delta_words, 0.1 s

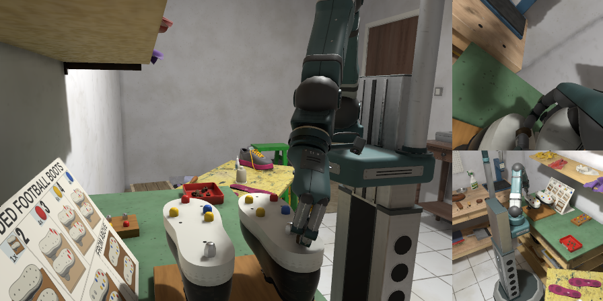R 112 223 450, -18 98 3, -18 0 -98, 4, tips 19 32 107, 19 58 109, 7 44 63. Base. Camera 409, 0 19 98, 100 -1 0

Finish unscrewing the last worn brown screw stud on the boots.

R right 2 up 4 away 1 tipnear 5 cw 18 tipright 12 open 9t500493501i499507500m500500502
